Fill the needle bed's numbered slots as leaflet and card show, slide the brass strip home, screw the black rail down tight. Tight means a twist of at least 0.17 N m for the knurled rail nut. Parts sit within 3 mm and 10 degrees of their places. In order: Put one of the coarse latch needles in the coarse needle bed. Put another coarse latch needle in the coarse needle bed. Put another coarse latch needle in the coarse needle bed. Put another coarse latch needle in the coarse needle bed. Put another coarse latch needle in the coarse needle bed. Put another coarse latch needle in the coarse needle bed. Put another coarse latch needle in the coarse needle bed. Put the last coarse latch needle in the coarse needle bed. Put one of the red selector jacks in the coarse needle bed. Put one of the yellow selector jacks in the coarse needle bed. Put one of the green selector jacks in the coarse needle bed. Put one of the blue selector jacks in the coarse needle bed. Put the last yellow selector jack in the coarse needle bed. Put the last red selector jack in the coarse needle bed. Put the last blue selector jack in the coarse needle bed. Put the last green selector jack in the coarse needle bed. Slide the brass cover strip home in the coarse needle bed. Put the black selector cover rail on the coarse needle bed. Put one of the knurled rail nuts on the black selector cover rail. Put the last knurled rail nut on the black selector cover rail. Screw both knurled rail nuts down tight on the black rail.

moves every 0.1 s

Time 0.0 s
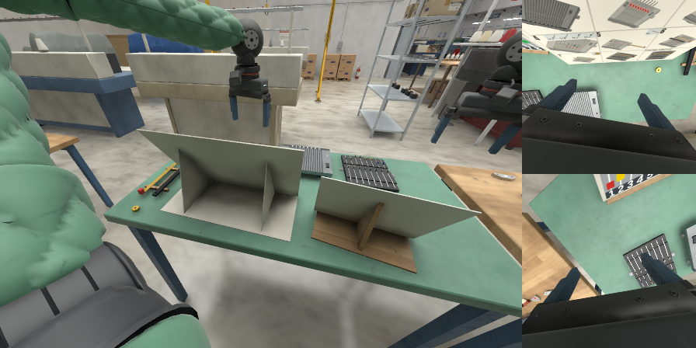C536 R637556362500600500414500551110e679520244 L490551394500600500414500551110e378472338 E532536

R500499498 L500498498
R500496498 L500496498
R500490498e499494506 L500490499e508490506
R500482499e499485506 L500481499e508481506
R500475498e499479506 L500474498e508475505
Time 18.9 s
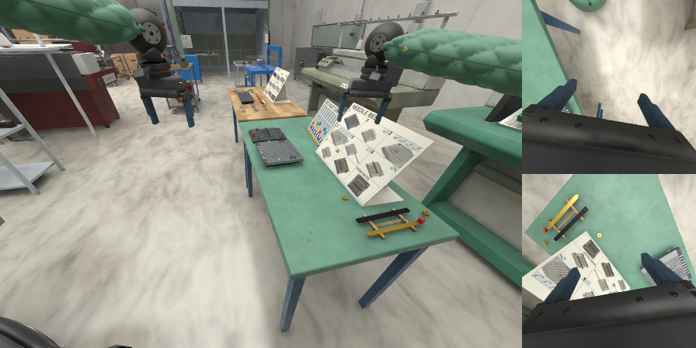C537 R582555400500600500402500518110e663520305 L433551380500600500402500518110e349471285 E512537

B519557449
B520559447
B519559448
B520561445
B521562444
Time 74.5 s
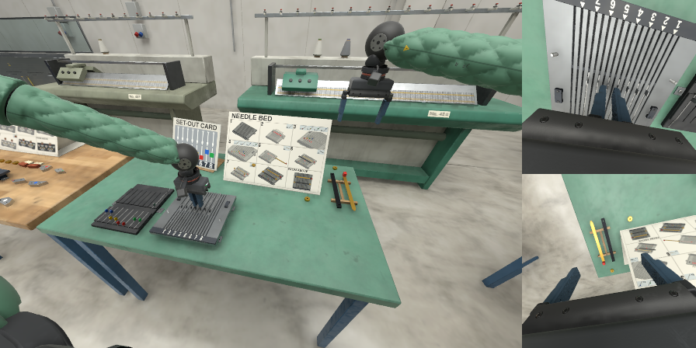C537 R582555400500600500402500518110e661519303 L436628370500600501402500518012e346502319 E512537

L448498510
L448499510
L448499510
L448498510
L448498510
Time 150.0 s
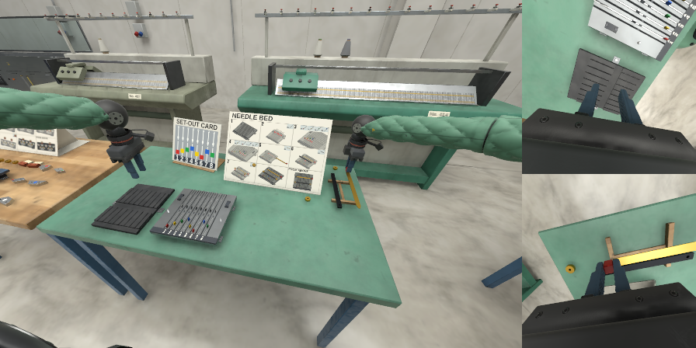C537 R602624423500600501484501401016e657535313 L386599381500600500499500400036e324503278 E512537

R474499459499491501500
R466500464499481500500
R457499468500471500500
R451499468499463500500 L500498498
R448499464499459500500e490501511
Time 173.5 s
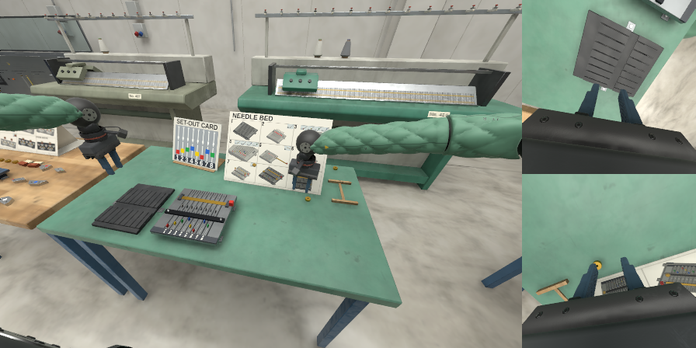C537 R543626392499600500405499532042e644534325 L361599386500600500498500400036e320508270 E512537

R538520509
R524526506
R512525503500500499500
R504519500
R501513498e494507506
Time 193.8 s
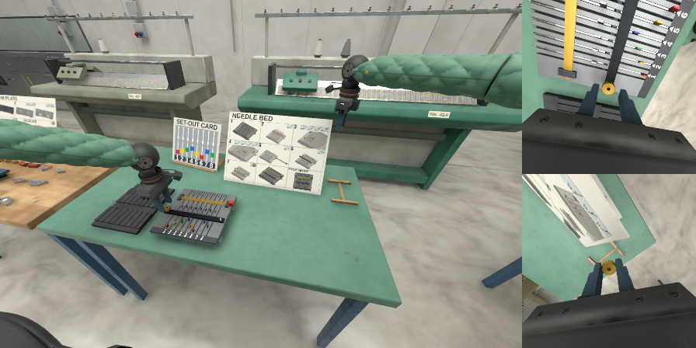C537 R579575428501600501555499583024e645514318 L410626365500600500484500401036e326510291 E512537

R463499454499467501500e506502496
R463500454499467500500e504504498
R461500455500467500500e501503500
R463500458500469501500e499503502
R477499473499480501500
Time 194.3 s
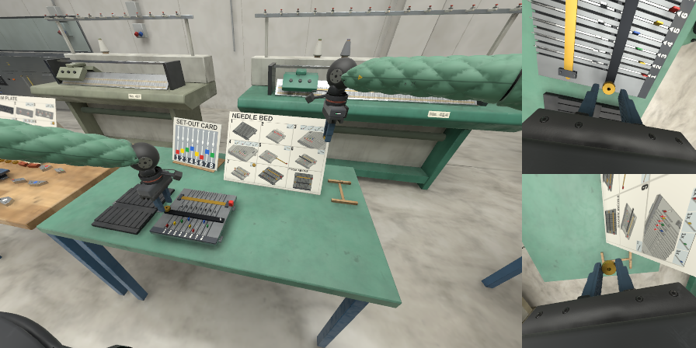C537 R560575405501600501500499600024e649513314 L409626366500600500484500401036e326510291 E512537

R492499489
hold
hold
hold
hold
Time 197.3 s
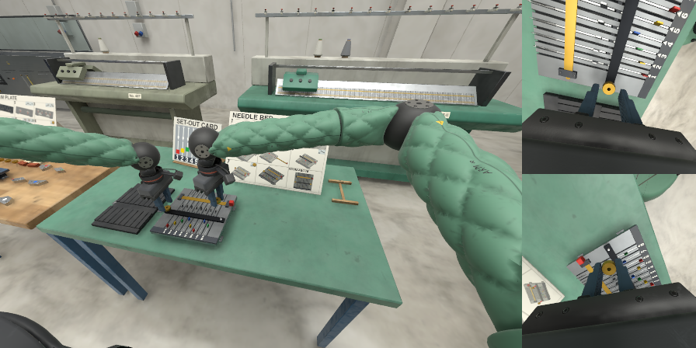C537 R463612356500600499454500411024e588539350 L410625365500600500484500401036e327510291 E512537

R500540499
R502528499
R502520499
R501513498
R500507499
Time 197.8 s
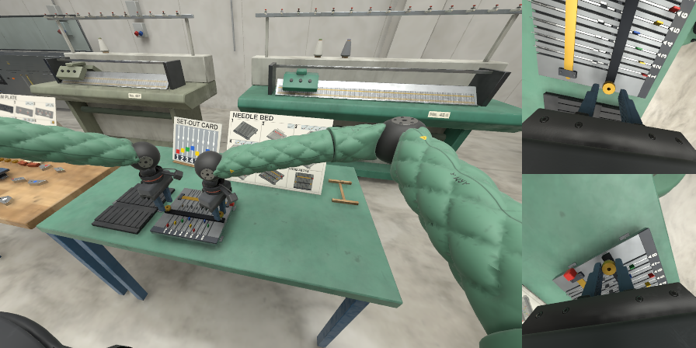C537 R463627356500600500455500411024e587548350 L410625365500600500484500401036e327509291 E512537

R500503499
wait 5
R501498499
hold
hold
R502499498 L501503498
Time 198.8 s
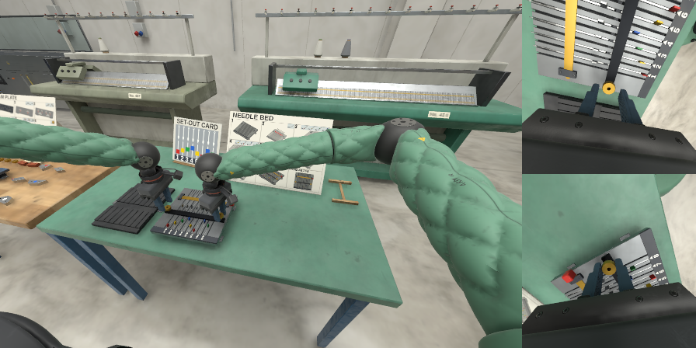C537 R464628356500600500455500411024e587549351 L410625365500600500484500401036e327509291 E512537

R502501498 L501508498
R502502499 L501509499
R501502499 L500508499
R501502499 L500505498
L500502498500500501464
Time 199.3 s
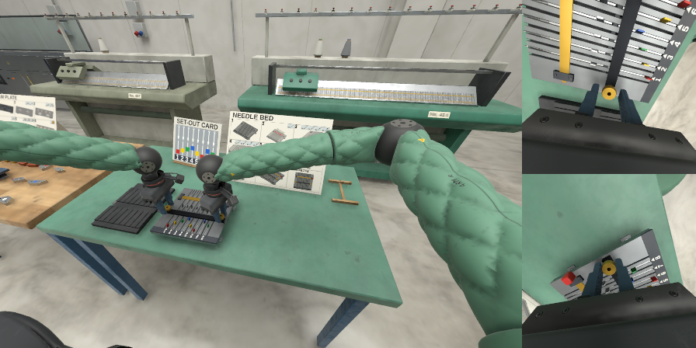C537 R464630356500600500455500411024e588550350 L410630365500600500484500401036e328511294 E512537

R501500498
L501498499
R501499498
R501499498500503500500 L501498498500504500500
R501499498500523500500 L501498498500523499500
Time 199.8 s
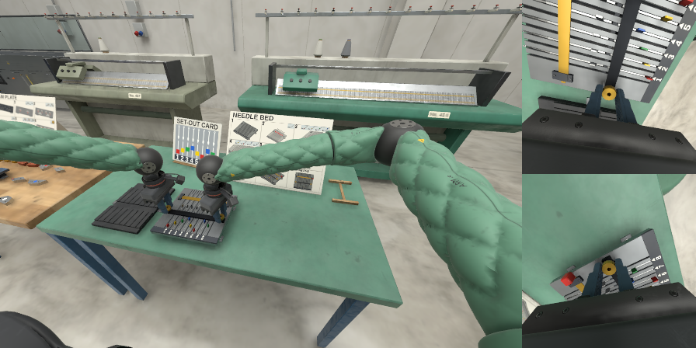C537 R464630356500600500454500411024e588550350 L410630365499600500482499402024e329510294 E512537

R501499498500544500500 L501498498500544499500
R501499498500555500500 L501498498500555500500e501503506
R501499498500558500500 L501498498500559500500
R501499498500557500500 L501498498500558500500
R500499498500558500500 L501498498500558500500
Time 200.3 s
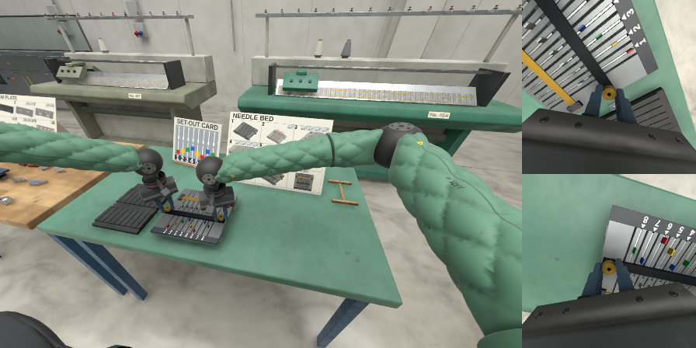C537 R464631356500600500402500482024e588552350 L411631366500600500411500454024e328512294 E512537

R500499499500559500500 L501498498500558500500
R501499499500558500500e496504501 L501498498500557500500
R501499499500558500500 L501498498500558500500
R501499499500558500500 L500498498500558500500
R501499499500558500500 L500498498500558500500
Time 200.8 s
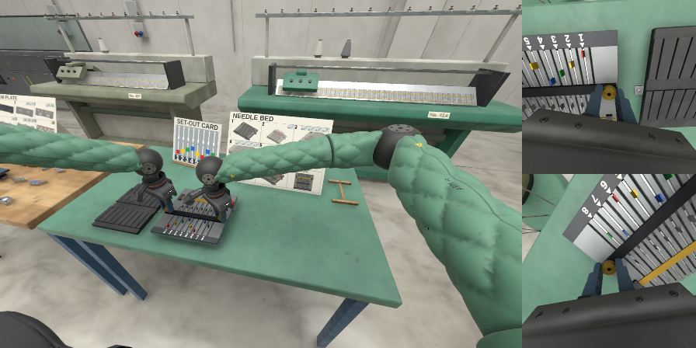C537 R464631356500600500435500576024e588553350 L411631366500600500415500553024e327513294 E512537

R501499499500559500500 L500498498500558500500
R501499499500558500500 L500498498500558500500
R501499499500558500500 L500498498500558500500
R501499499500557500500 L500498498500557500500
R502499499500558500500 L500498498500558500500
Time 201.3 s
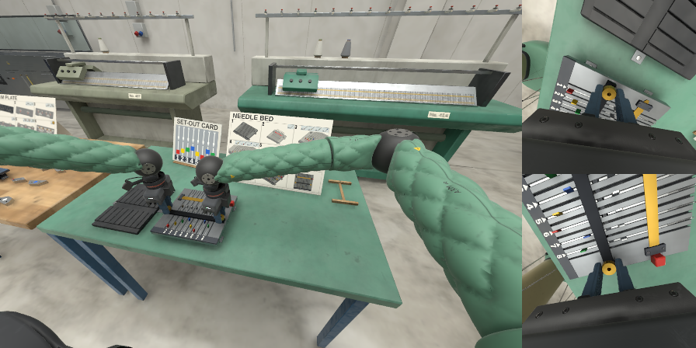C537 R463631356500600500534500594024e588556350 L411631365500600500504500600024e326514293 E512537

R502499499500557500500e498505500 L500498498500557500500
R502499499500558500500 L500498498500558500500e503501506
R502499499500558500500 L500499498500559500500
R502499498500558500500e498508500 L500498498500558500500
R502499498500558499500 L500498499500558500500e503500506
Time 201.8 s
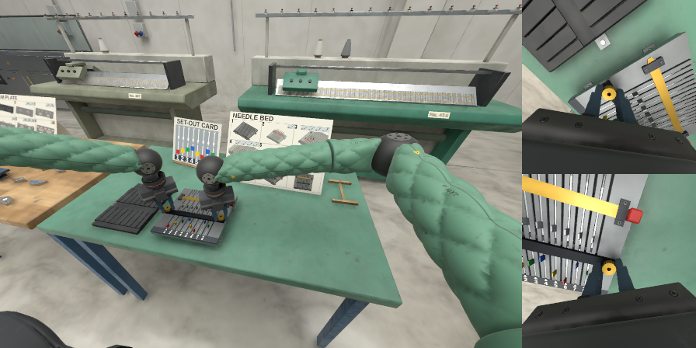C537 R464631356500600500598500520024e589559350 L411631365501600500588500548024e326515293 E512537

R502499498500558500500 L500498499500558500500
R502499498500558500500e498510500 L500498499500557500500
R502499498500558500500 L500498499501558500500
R502499498500557500500 L500498499501557500500
R501499498499539500500 L500498499500539500500
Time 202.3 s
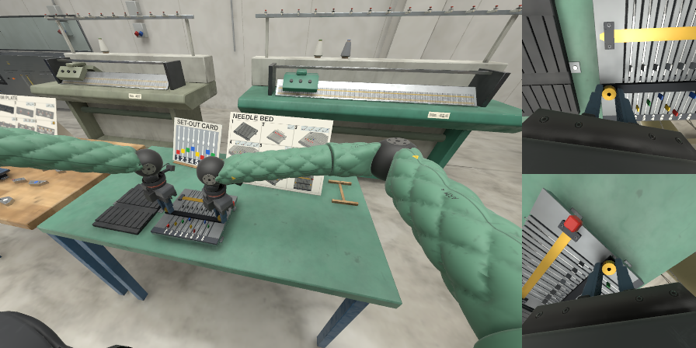C537 R464631356500600500567500426024e589562350 L411631365500600500586500448024e326515293 E512537

hold
R501499498500503500500
L501498499501500500500
hold
hold
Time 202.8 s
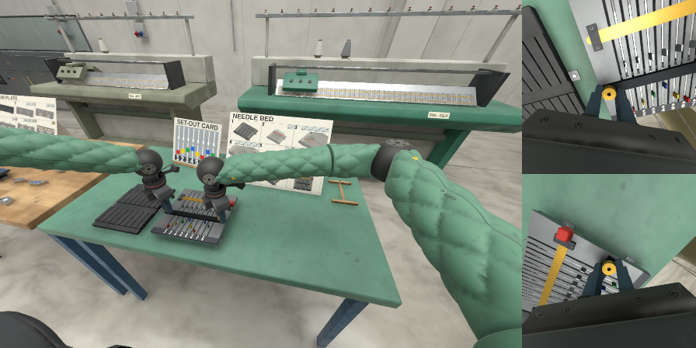C537 R464631356500600500555500416024e590563350 L411631365500600499577500436024e326515293 E512537

R501498499500500500500 L501498499500500500500
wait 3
R501498499500500500510 L501498499500500500510
R501498499500500500508 L501498499500500500508
hold
hold
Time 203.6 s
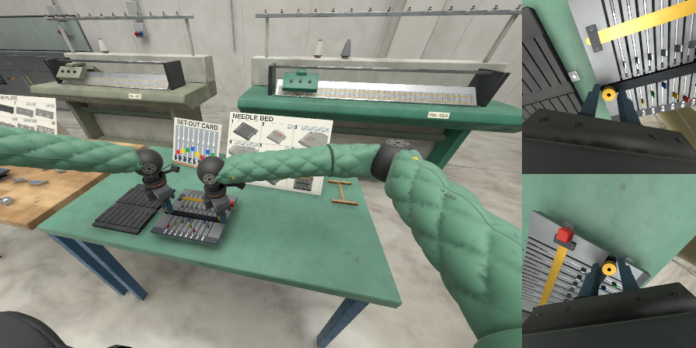C537 R464631356500600500555500416032e589563350 L411631366500600499577499436032e326515294 E512537

hold
R500499498500486500500 L500498498501486500500
R500499498500464500500 L500499498501465500500
R500498498500449500500 L500499498500449500500
R501498498500445500500 L500498498500444500500
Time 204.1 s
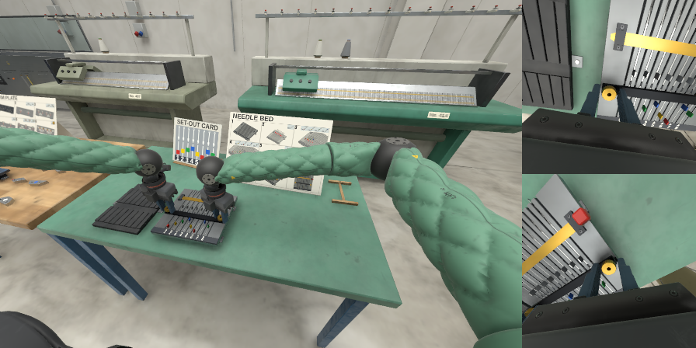C537 R464631356500600500589500455032e589562350 L410632365500600500599500483032e326515293 E512537

R501499499500444500500 L500498498500443500500
R501499499500442500500 L501498498500442500500
R500498499500442500500 L500498499500443500500
R500498499500442500500 L500498499500443500500
R501498499500443501500e495494501 L500498498500442500500
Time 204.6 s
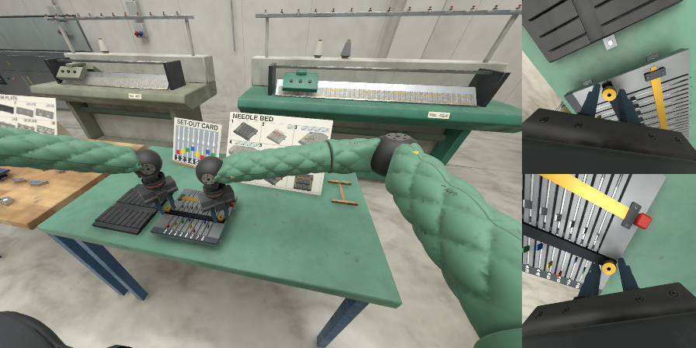C537 R464631356501600500584500555032e588559350 L410631365501600500564499577032e326515293 E512537

R501499498500444501500 L501498498500443500500
R501498498500443500500 L501498499500443500500
R501498499500443500500 L500499499499443500500
R500498499500442501500 L500498498499443500500
R500499499500442501500 L500498498500443500500
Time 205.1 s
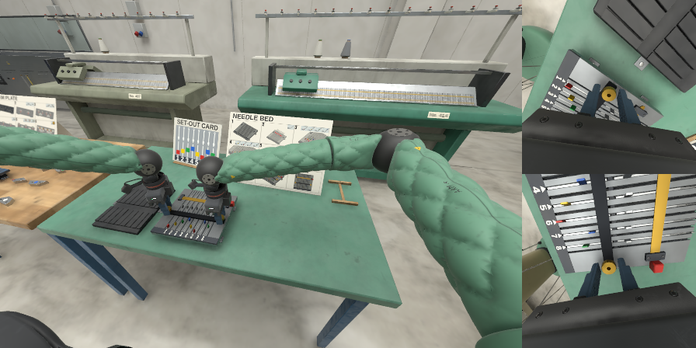C537 R464631356500600500496500600032e588556350 L410632365501600500467500594032e327514293 E512537

R501499499500442500500 L501498498500442500500
R501498499500442500500 L500498499500442500500
R501498498500442500500 L500498499500442500500
R501499498500443500500 L501498499500443500500
R501499499500442500500 L501498498500442500500
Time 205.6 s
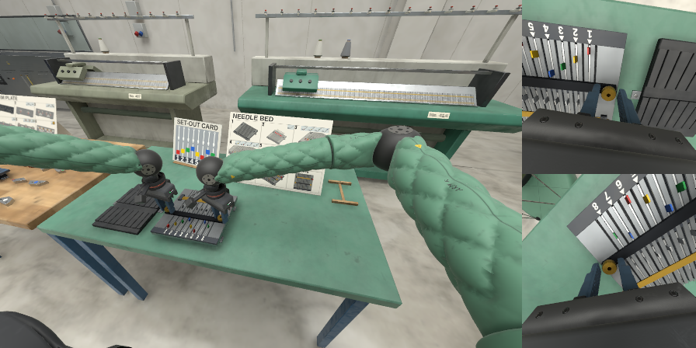C537 R464632356500600500412500547032e588554351 L410632366500600500402500520032e327513294 E512537

R500499499500442500500e496498501 L501498498500442500500e503500506
R500498499500442501500 L500498498500441500500
R500498499500442501500 L500498499500441500500
R501498499500442500500 L500498499500442500500
R501498499500442500500 L501498499500443500500
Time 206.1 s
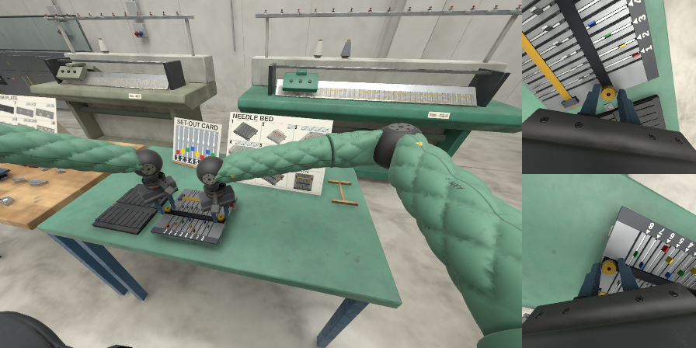C537 R464631356500600500415500447032e588552351 L410631365500600500434500425032e328512294 E512537

R501498499500442500500 L501498498500442500500
R501499499500452500500 L501498498500451500500
R501499498501473500500 L500498498500473500500
R501499498501490500500 L500498499
R501498499 L500498499500499500500
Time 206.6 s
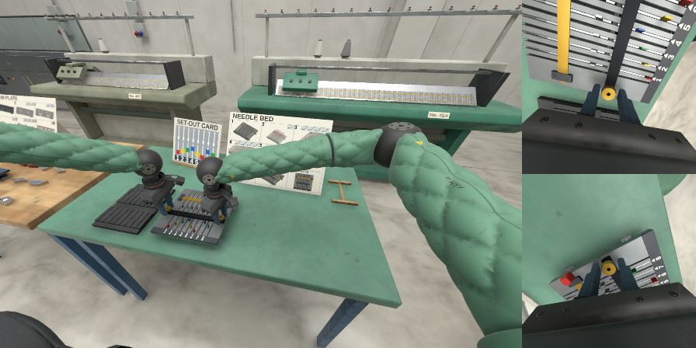C537 R464631356500600500456500410032e588552351 L410631365500600500484500401032e328512294 E512537

hold
hold
R500499499500500500468 L501499498500500500468
hold
hold
hold
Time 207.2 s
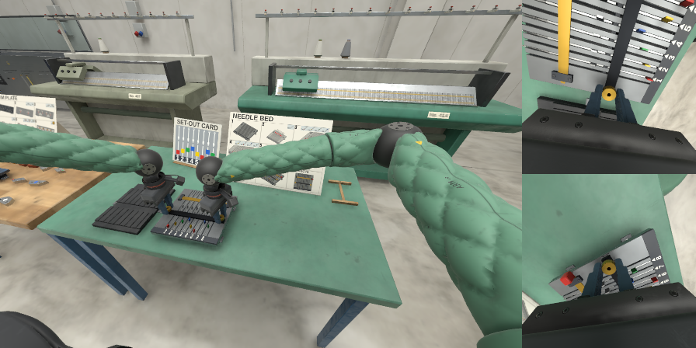C537 R464631356500600500456500410024e587552351 L410632365500600500484500401024e328512294 E512537

L500498498
hold
R501498498500509500500e497502501 L500498498500509500500
R501498498500530500500 L500498498500530500500
R501498499500548500500 L500498498500549500500
R501498498500556500500e498505501 L500498498501556500500
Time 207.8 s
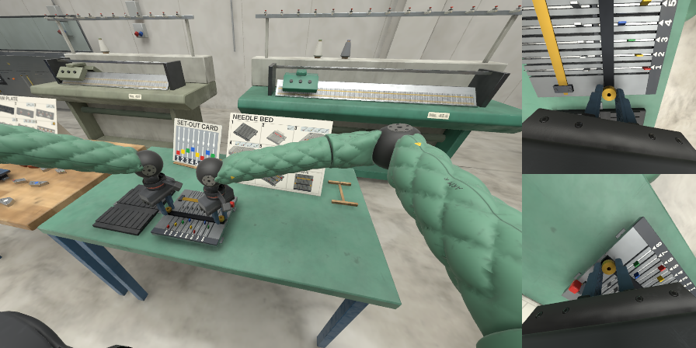C537 R464632356500600500425500433023e587553350 L410633365500600500448500414024e328512294 E512537

R501498498500557500500 L500498498501557500500
R501498498500557500500 L500498498500558500500
R501498498500558500500 L500498498500558500500
R501498499500558500500 L500498498500558500500
R501498498500557500500e497504501 L500498498500558500500
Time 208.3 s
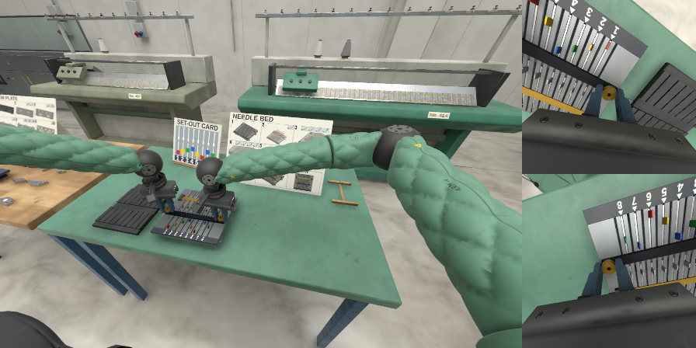C537 R464632356500600500405500530023e588554350 L411632365500600500400500500024e327513294 E512537

R501498498500558500500 L500498498500559500500e502502505
R501498498500557500500 L500498498500558500500
R501498499500558500500 L500498498500558500500
R501498499500557500500 L500498498500557500500
R501498499500558500500 L500498498500558500500
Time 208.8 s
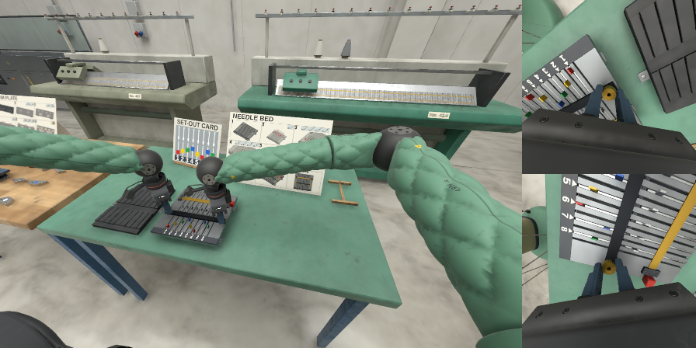C537 R464632356500600500478500598023e588554350 L411632365500600500450500587024e327514294 E512537

R501498499500557500500 L500498498500557500500
R501498499500558500500 L499498498500559500500
R501498499500558500500 L499498498500558500500
R501498499500559500500 L499498498500558500500
R501498499500557500500 L500498498501557500500
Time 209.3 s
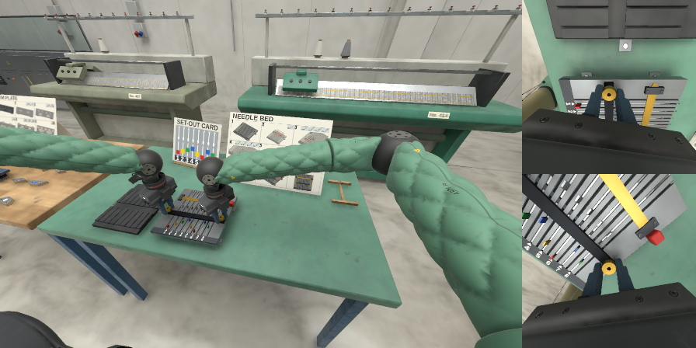C537 R464632356500600500573500568023e588558350 L411632365501600500549500587024e326515293 E512537

R501498499500557500500 L500498498501558500500
R501498499500557500500 L500498498500558500500
R501498499500557500500 L500498498500557500500
R501498499500557500500e497506500 L500498498500556500500
R501498499500559500500 L500498498500558500500e502501505
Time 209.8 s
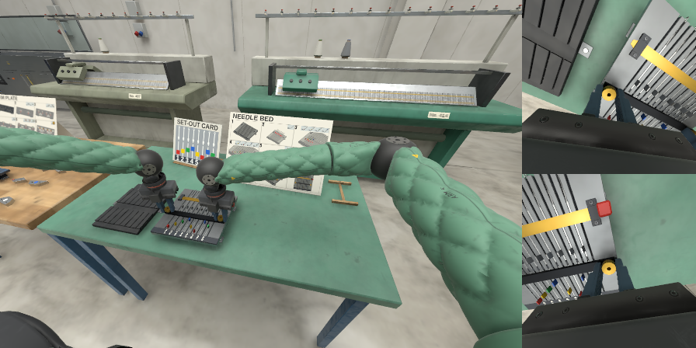C537 R464632356500600500596500473023e589561350 L411632365500600499600500502024e327515294 E512537

R501498499500558500500 L500498498500558500500
R501498499500553500500 L500498498500553500500
R501498499500533500500 L500498498500533500500
hold
L500498498500502500500
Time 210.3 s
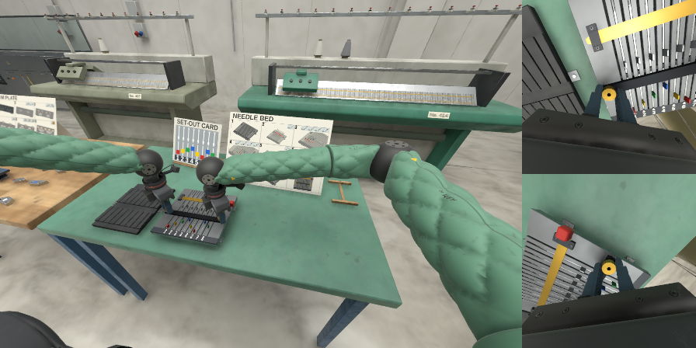C537 R464632356500600500555500417023e589564350 L410632365500600500577500436024e326515293 E512537

hold
hold
R501498499500500500510 L500498498500499500510
R501498499500500500508 L500498498500499500508
hold
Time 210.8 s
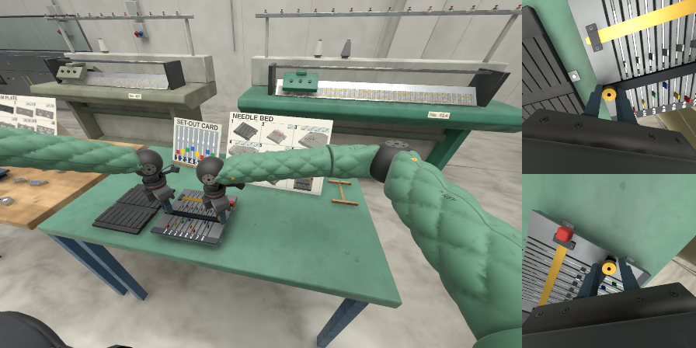C537 R464631356500600500555500416033e589564350 L410632365500600499577500436033e326515293 E512537

hold
R501499498500494500500 L501497499500495500500
R501499498500474500500e496496501 L501498499500475500500
R501499499500455500500 L501498499500454500500
R500498499500444500500 L500498499500443500500
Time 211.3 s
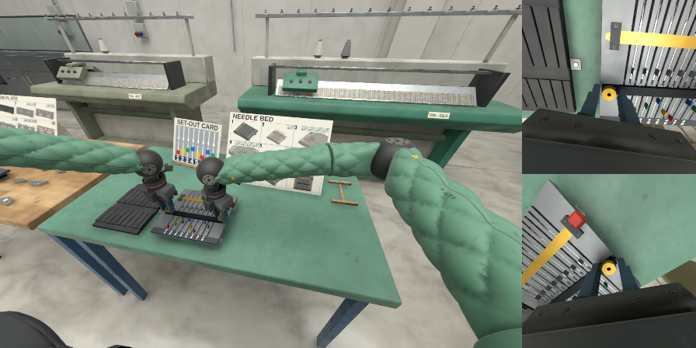C537 R464632356500600500585500448031e589562350 L410632365500600499597500475032e326515294 E512537

R500499498500443500500 L500498498500443500500
R501498499500442500500 L500498498500442500500
R501498499500442500500 L501498498500442500500
R501498499500442500500 L501498499500443501500
R501499498500443500500 L500498499500443501500
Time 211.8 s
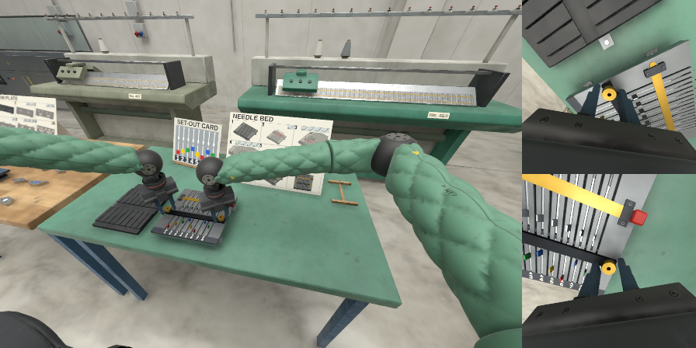C537 R464632356501600500588499548031e589559350 L411632366500600500570500571032e327515294 E512537

R501498499500442500500 L500498499500442500500
R500498499500443501500 L500498498500443500500
R500498499500442501500 L500498498500442500500
R501499498500442500500 L501498498500442501500
R501498499500442500500e496494501 L501498498500442500500
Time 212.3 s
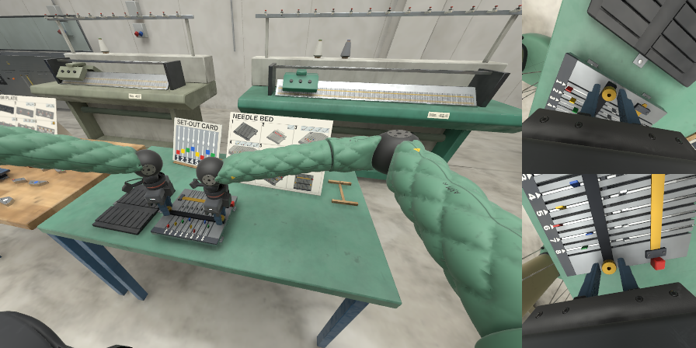C537 R464632356500600500504500600031e588557350 L411632365500600500475500597032e327514294 E512537

R500498499500442500500 L500498499500442500500
R500498499500442500500 L500499499500441500500
R500499498500442500500 L500498499500442500500
R501499499500443500500 L501498498500443500500
R501499499500442500500 L501498498500442500500
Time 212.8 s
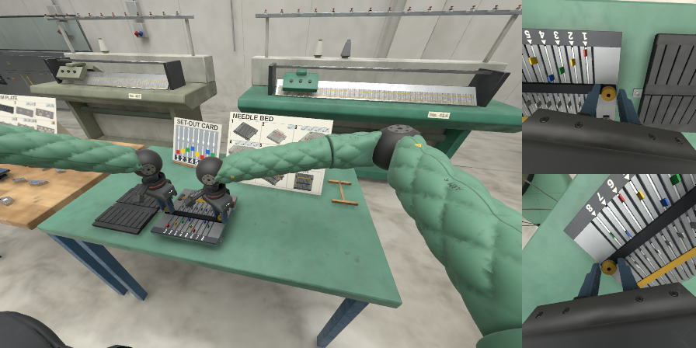C537 R464632356500600500416500554031e588553351 L410632365500600500404500527032e327513294 E512537

R501498499500442500500 L501498499500442500500
R501498499500443500500 L500498499500443500500
R501498499500442500500 L500498499500442500500
R501499499500442500500 L500498498500442500500
R501498499500442500500 L501498498500442500500
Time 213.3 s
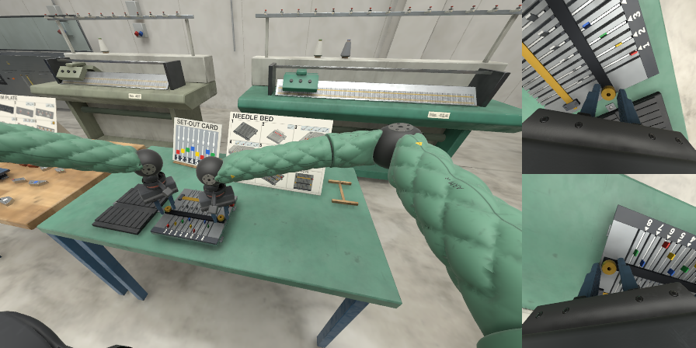C537 R464632356500600500411500455031e588552351 L410632365500600500428500431032e328511294 E512537

R501498499500443500500e495499501 L501498498500443500500
R500498498500445500500 L500498499500445500500
R500499498500463500500 L500498499500463500500
R501499498500484500500
hold
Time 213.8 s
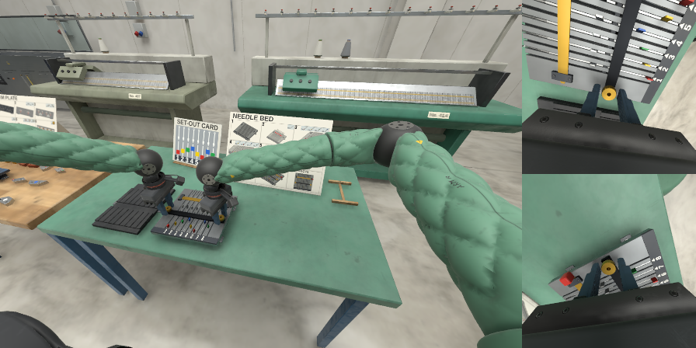C537 R464632356500600500456500410031e587551351 L410632366500600500484500401032e329511295 E512537

L501498498500500501500
hold
hold
R501499499500500500468 L500498499501500500468
hold
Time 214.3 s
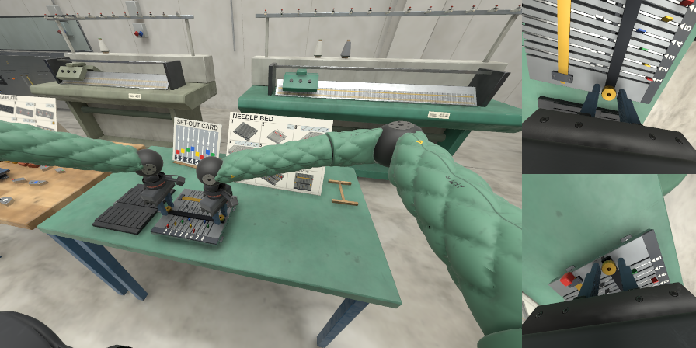C537 R464632356500600500456500410024e587551351 L410632365499600500484500401028e329510295 E512537

hold
hold
R500498499500503500500 L500498498500503500500
R500498499500521500500 L500499498500521500500
R500498499500543500500 L500499498500542500500
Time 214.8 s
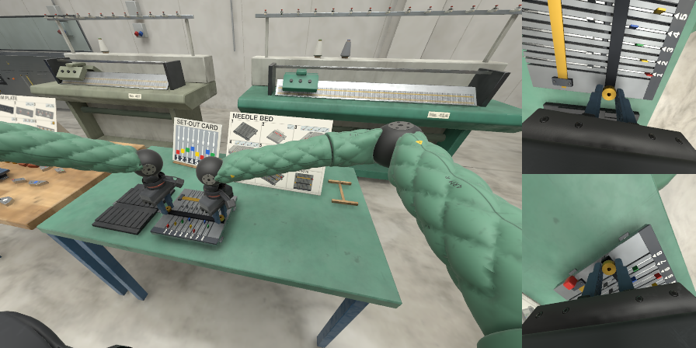C537 R464632356500600500439500421023e587551351 L410632366500600500465500407024e328510295 E512537

R500498499500555500500 L500499498500554500500
R501498499500557500500 L500499498500557500500
R501498499500557500500e497503501 L500499498500558500500
R501498499500557500500 L500499498500558500500
R501498499501557500500 L500499498500558500500
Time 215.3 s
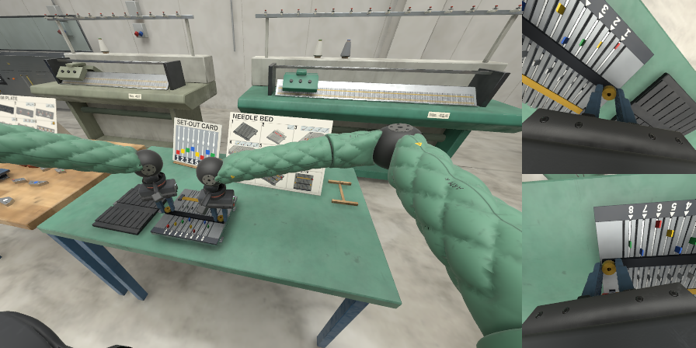C537 R463632356500600500401500512023e588552351 L410632366500600500402500482024e328512294 E512537

R501498499500558500500 L500499498500558500500
R501498499500557500500 L500499498500557500500
R501498499500557500500 L500499498500558500500
R501498499500558500500 L500499498500558500500
R502498499500558500500 L500499498500558500500
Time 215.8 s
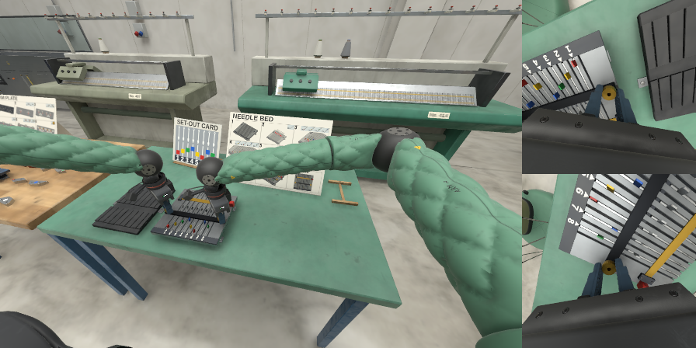C537 R463632356500600500460500592023e588555350 L411632366500600500434500575024e327513294 E512537

R502498499500558499500e496503501 L500499498500558500500
R502498499500558499500 L499499498500558500500
R502498499500558500500 L499499498500559500500e502501506
R502498499500557500500 L499499498500558501500
R502498498500558500500 L500499498501558501500
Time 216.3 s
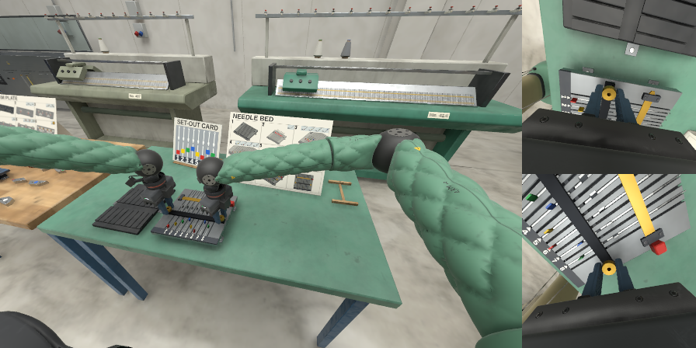C537 R464632356500600500559500581023e588556350 L411632366501600500532500595024e327514294 E512537

R502498498500559499500 L499499498501559500500
R501498498500557499500 L499499498500558500500
R501498498500558500500 L499499498500559500500
R501498498500558500500 L500499498501558501500
R501498498500558500500 L500499499501558500500
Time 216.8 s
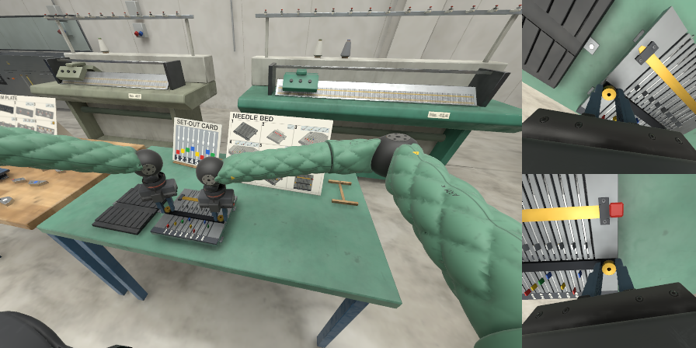C537 R464632356500600500600500490023e589559350 L410632365500600500598500520024e327515293 E512537

R501498498500557500500 L500499498500557500500
R501498498500558500500 L500499498500557500500
R501498498500557500500 L500498498500557500500
R501498498500540500500 L500498498500541500500
R500498498500519500500 L500498498500519500500
